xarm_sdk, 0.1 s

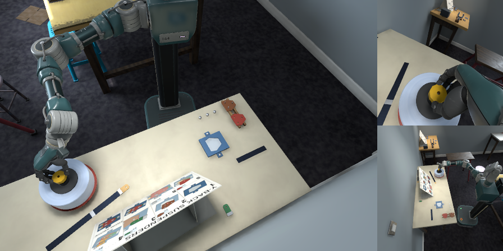R 637 -489 151, 28 8 -96, 25 -97 0, 35, tips 13 23 124, 22 74 125, 4 73 125, -12 67 121, -27 88 110. Base. Camera 969 -130 954, -48 14 -87, 21 98 4
arm.set_servo_cartesian([636.8, -488.7, 151.0, -179.8, -17.1, 14.3])
arm.set_gripper_position(311)
arm.move_thumb(13.0, 23.4, 123.7)
arm.move_index(21.9, 73.9, 125.3)
arm.move_middle(3.7, 73.0, 125.5)
arm.move_ring(-12.4, 67.0, 121.4)
arm.move_little(-27.3, 87.8, 109.7)
base.move(0.0, 0.0, 0.0)

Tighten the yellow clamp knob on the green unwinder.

arm.set_servo_cartesian([636.8, -489.0, 151.9, -179.7, -17.0, 13.9])
arm.set_gripper_position(324)
arm.move_thumb(13.0, 22.1, 123.8)
arm.move_index(22.1, 75.1, 125.3)
arm.move_middle(4.3, 74.7, 125.6)
arm.move_ring(-12.4, 68.5, 121.4)
arm.move_little(-27.2, 89.0, 109.2)
base.move(0.1, 0.1, 0.0)
